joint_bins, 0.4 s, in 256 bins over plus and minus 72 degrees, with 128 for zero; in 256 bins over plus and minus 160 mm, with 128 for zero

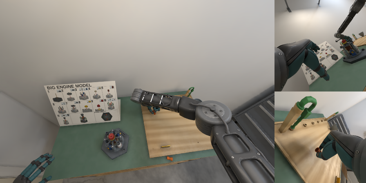R joints 80 13 -108 63 69 -104 119, 566 -173 51, -32 -11 -94, 31 -95 1, 2, tips 15 34 124, 16 58 126, 6 44 69, -10 40 61. L joints 92 131 -137 126 12 40 38, 299 376 150, 64 -42 -64, -55 34 -76, 96, tips 15 12 123, 21 -106 124, 4 -106 125, -13 -107 122. Torso joints 503. Base. Camera 235 -9 721, 62 -8 -78, -12 -99 0

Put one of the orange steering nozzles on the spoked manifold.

134 139 127 165 115 137 145 0 128 129 128 128 125 127 128 129 126 128 129 126 128 128 128 128 128 128 128 255 128 128 128 128 128 128 128 128 128 128 128 128 128 128 128 128
